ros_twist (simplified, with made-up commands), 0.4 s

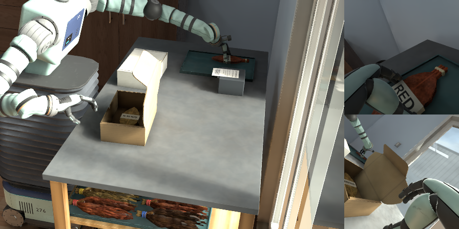R 370 -504 177, 44 37 -82, 62 54 57, 55, tips 12 5 105, 18 73 105, 3 73 105. L 754 424 28, 42 0 -91, -2 -100 0, 81, tips 13 8 104, 17 -86 105, 4 -87 106. Base. Camera 870 -1749 982, -15 84 -51, 98 20 4

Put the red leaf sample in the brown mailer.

right_twist: {linear: {x: 0.000, y: 0.000, z: 0.000}, angular: {x: 0.00, y: 0.00, z: 0.00}}
right_gripper: {position: 0.055}
right_thumb: {thumb_x: 0.000, thumb_y: 0.000, thumb_z: 0.000}
right_index: {index_x: 0.000, index_y: 0.000, index_z: 0.000}
right_middle: {middle_x: 0.000, middle_y: 0.000, middle_z: 0.000}
left_twist: {linear: {x: -0.005, y: 0.008, z: -0.010}, angular: {x: 0.00, y: 0.00, z: 0.20}}
left_gripper: {position: 0.081}
left_thumb: {thumb_x: 0.000, thumb_y: 0.000, thumb_z: 0.000}
left_index: {index_x: 0.000, index_y: 0.000, index_z: 0.000}
left_middle: {middle_x: 0.000, middle_y: 0.000, middle_z: 0.000}
cmd_vel: {linear: {x: 0.000, y: 0.000}, angular: {z: 0.000}}
